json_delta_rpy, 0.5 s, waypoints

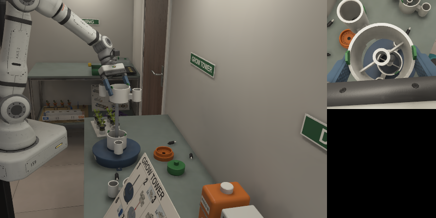R 379 284 1125, 53 -28 -80, -48 -88 -1, 87. Base. Camera 899 -809 1509, -26 90 -36, 95 30 6

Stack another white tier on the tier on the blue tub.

{"arm": {"position": {"x": -6.4, "y": -16.0, "z": -96.1}, "rotation": {"roll": -0.2, "pitch": 0.3, "yaw": -0.1}, "grip": 0.71}}
